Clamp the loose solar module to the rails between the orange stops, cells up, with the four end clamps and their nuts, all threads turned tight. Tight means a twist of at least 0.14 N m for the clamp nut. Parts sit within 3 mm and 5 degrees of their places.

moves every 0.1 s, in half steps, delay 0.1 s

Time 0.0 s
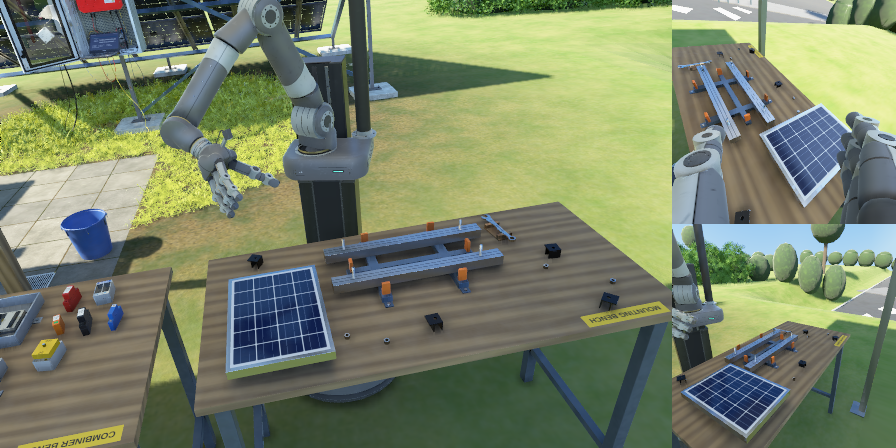C531 R431641536572553455454487412152t500408676i530590678m500590678r470590678e443541611

hold
B500500502
B500500508
B500500516
B500500524
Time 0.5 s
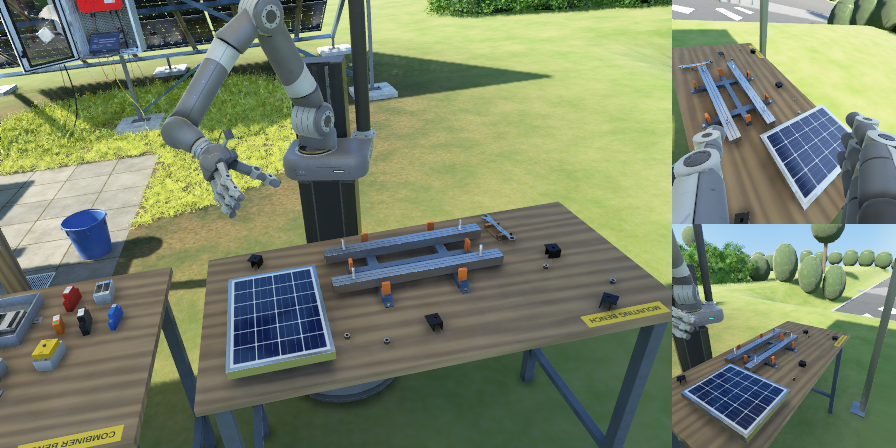C531 R433641536573553456456487411152t500408676i530590678m500590678r470590678e444541611

R502500500 B500500532
B500500539
R502500500 B500500546
B500500552
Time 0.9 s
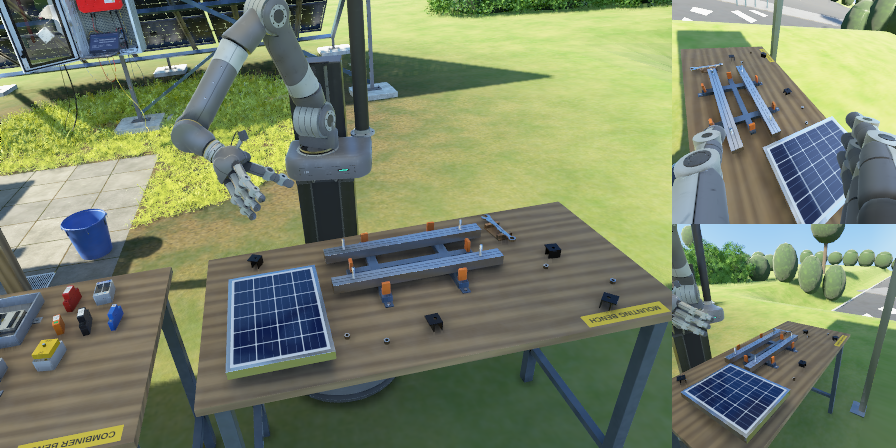C531 R446641532577553464465487407152t500408676i530590678m500590678r470590678e448541608

B500500558
B500500563
R502500500 B500500568
B500500572
